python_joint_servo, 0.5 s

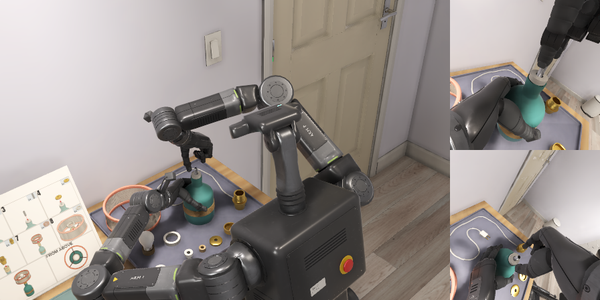R joints 142 -2 -111 76 115 -114 149, 497 -23 971, 0 1 -100, 9 -100 -1, 25, tips 15 20 126, 14 77 128, 6 44 74, -10 40 66, -21 40 60. L joints 81 40 -73 104 99 -36 38, 494 -31 835, -41 -71 -57, -86 50 -1, 96, tips 16 9 122, 21 -105 124, 4 -99 126, -12 -100 122, -28 -99 105. Torso joints 138. Base. Camera -534 694 1910, 63 -51 -58, -65 -76 -3
right.servo_j([2.474, -0.031, -1.945, 1.326, 2.004, -1.983, 2.603])
right.gripper.move(0.025)
right.move_thumb(0.015, 0.020, 0.126)
right.move_index(0.014, 0.077, 0.128)
right.move_middle(0.006, 0.044, 0.074)
right.move_ring(-0.010, 0.040, 0.066)
right.move_little(-0.021, 0.040, 0.060)
left.servo_j([1.415, 0.703, -1.274, 1.823, 1.736, -0.637, 0.663])
left.gripper.move(0.096)
left.move_thumb(0.016, 0.009, 0.122)
left.move_index(0.021, -0.105, 0.124)
left.move_middle(0.004, -0.099, 0.126)
left.move_ring(-0.012, -0.100, 0.122)
left.move_little(-0.028, -0.099, 0.105)
torso.move(0.138)
base.move(0.000, 0.000, 0.000)

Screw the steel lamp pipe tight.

right.gripper.move(0.070)
right.move_thumb(0.016, -0.012, 0.123)
right.move_index(0.015, 0.106, 0.124)
right.move_ring(-0.010, 0.040, 0.065)
left.servo_j([1.417, 0.703, -1.276, 1.824, 1.734, -0.638, 0.668])
left.gripper.move(0.081)
left.move_thumb(0.015, 0.007, 0.123)
left.move_index(0.019, -0.102, 0.125)
left.move_middle(0.004, -0.093, 0.125)
left.move_ring(-0.012, -0.097, 0.122)
left.move_little(-0.027, -0.099, 0.105)
